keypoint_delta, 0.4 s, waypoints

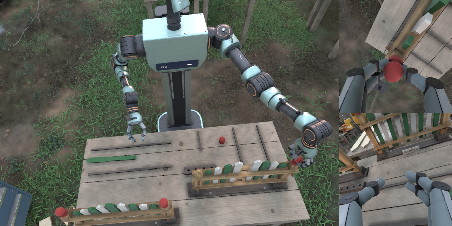R -264 1126 600, 14 48 -86, -97 25 -2, 38, tips 0 -28 145, 12 27 146, -12 26 146. L 498 999 400, 5 100 -6, -55 8 83, 18, tips 0 16 145, 12 -19 147, -12 -19 147. Base. Camera 1323, -6 82 56, 100 8 0

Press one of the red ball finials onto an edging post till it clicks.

R499500500t500501500i500500500m500500500 L499514501508498489491500514t500478489i500519492m500519492 B500500500
